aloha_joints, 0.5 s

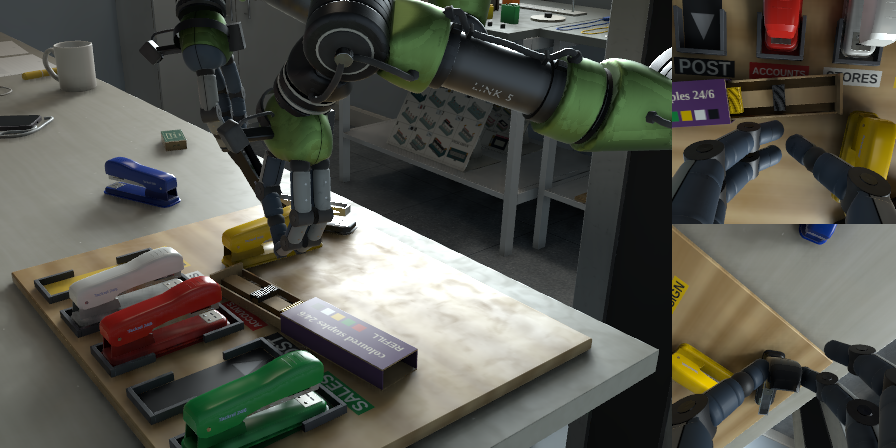R joints 28 2 118 43 -111 126, 420 -321 869, -13 10 -99, -67 -74 2, 31, tips 0 -19 145, 12 41 147, -12 16 149. L joints -32 11 98 30 -82 122, 484 -90 826, 12 0 -99, -2 -100 0, 2, tips 0 10 145, 12 -9 146, -12 -9 146. Torso joints 588. Camera 873 525 1160, -54 -74 -40, -80 59 -1
[-0.567, 0.197, 1.715, 0.528, -1.433, 2.129, 0.01, 0.000, 0.010, 0.145, 0.012, -0.009, 0.146, -0.012, -0.009, 0.146, 0.496, 0.027, 2.058, 0.757, -1.932, 2.205, 0.24, 0.000, -0.019, 0.145, 0.012, 0.041, 0.147, -0.012, 0.016, 0.149, 0.588]

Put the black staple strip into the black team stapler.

[-0.514, 0.279, 1.615, 0.544, -1.449, 2.273, 0.04, 0.000, 0.012, 0.145, 0.012, -0.010, 0.146, -0.012, -0.010, 0.146, 0.498, 0.026, 2.059, 0.759, -1.931, 2.204, 0.13, 0.000, -0.009, 0.141, 0.012, 0.041, 0.147, -0.012, 0.004, 0.145, 0.588]
